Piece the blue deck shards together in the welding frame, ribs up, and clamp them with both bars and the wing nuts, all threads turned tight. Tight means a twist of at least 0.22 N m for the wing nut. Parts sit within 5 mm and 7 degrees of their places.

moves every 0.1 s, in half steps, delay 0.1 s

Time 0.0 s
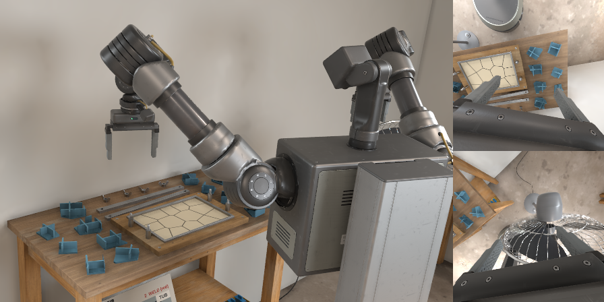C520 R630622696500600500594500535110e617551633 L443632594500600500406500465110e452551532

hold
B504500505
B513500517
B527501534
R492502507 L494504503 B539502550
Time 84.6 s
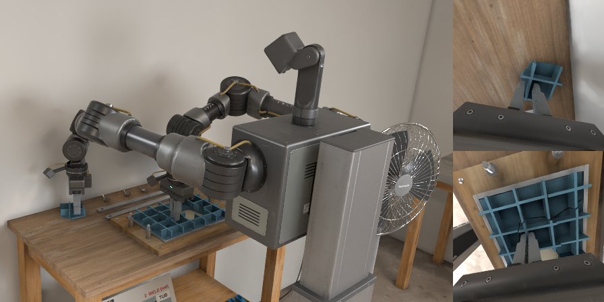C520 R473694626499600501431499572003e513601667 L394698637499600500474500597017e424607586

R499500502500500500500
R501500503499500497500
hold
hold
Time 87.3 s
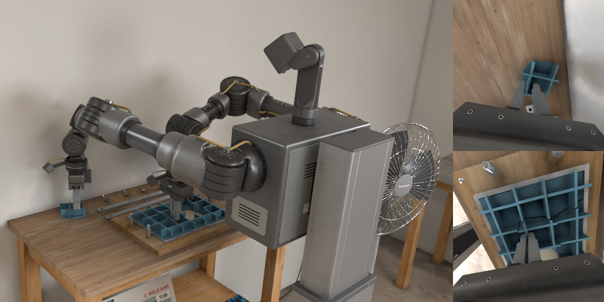C520 R473693626500600500431500572003e513601666 L394694637500600500474500597017e424605586

L501508498
L502508501
L502508501
R501502498 L500508500
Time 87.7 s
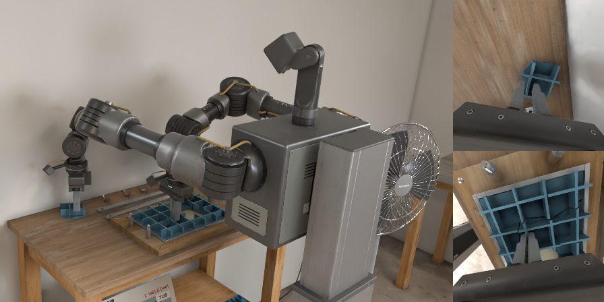C520 R473694626500600500431500572003e513602666 L394696637500600500474500597017e424606586

L500506500
L500506500
R500500500 L500506500
L501508498
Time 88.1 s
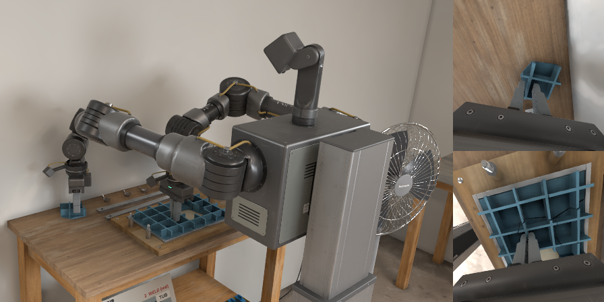C520 R473694626500600500431500572003e513602666 L394697637500600500474500597017e424607586

R500502500 L501508498
L503508499
R498504499 L500506500
L500504500
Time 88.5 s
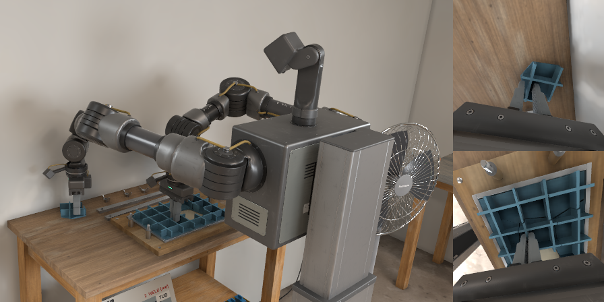C520 R473694626500600500431500572003e513602666 L394699637500600500474500597017e424608586

R498502499500500500500
R500500500 L500500500
hold
R502500501 L500498500
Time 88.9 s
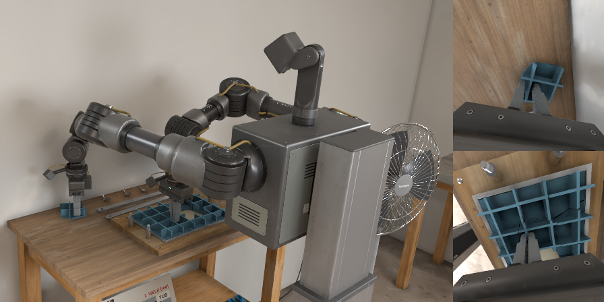C520 R473694626501600500431500572003e512602666 L394699637500600500474500597017e424608586

hold
hold
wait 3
R499500497
R499500497500500500514 L500500500500500500483
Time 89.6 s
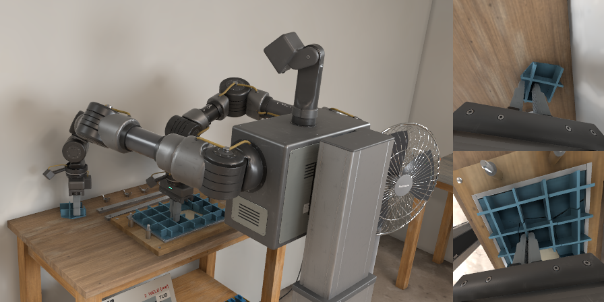C520 R473694626501600500431500572003e513602666 L394699637500600500474500597017e424608586

hold
hold
hold
hold
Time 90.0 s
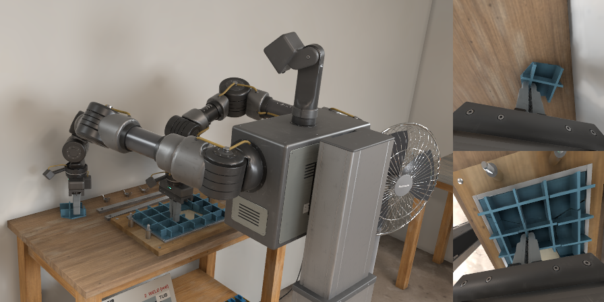C520 R473694626501600500431500572003e512602666 L394699637500600500474500597003e424608586

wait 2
R500500500
R500498500 L502498501
R500490500 L502488501
R501474503 L506474501
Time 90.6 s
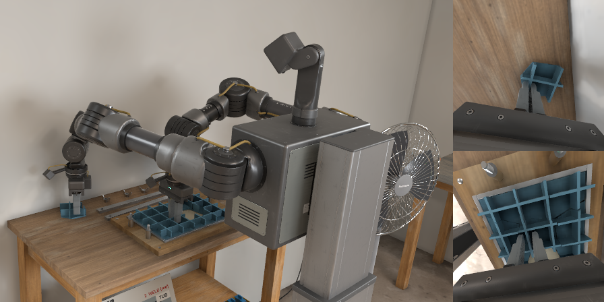C520 R473694626501600500431500572017e512602666 L394699637500600500474500597003e424608586

R507448516 L525444500500496500500
R518428533e529428526 L554420503500490500500
R537434569e547424552 L594418505500484500500
R553454601 L627436507500480500500e498446476
